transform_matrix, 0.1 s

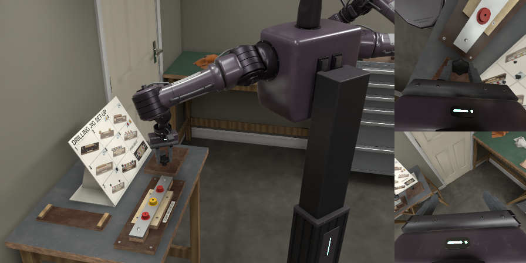R 361 -412 517, 72 24 -66, 26 -96 -7, 110. L 399 349 108, 0 0 -100, 24 97 1, 36. Base. Camera -833 950 968, 75 -46 -47, -53 -85 -1
right matrix: 0.649 0.258 0.715 0.361 0.118 -0.963 0.241 -0.412 0.751 -0.072 -0.656 0.517; gripper: 0.110
left matrix: -0.971 0.241 0.003 0.399 0.241 0.971 0.005 0.349 -0.002 0.005 -1.000 0.108; gripper: 0.036
base: 0.000 0.000 0.000

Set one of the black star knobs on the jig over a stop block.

right matrix: 0.650 0.258 0.715 0.361 0.118 -0.963 0.241 -0.412 0.751 -0.072 -0.657 0.517
left matrix: -0.990 0.138 -0.004 0.369 0.138 0.990 -0.002 0.365 0.003 -0.003 -1.000 0.106; gripper: 0.024
